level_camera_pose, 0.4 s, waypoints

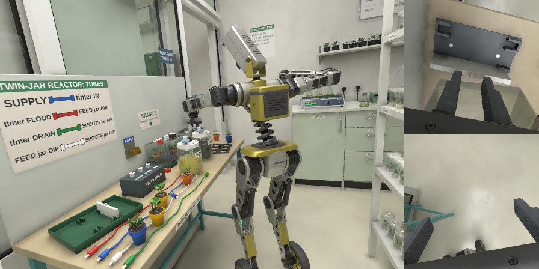R 559 160 1615, -2 91 42, 100 0 5, 110. L -89 338 1664, -2 100 -5, 93 0 -38, 28. Base. Camera 408, -2 21 98, 99 10 0
R640540654498591542600500505110 L478585666498600495593500462028 B500500500

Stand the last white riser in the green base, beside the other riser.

R640540654497591542600500506110 L478588666498600495593500462028
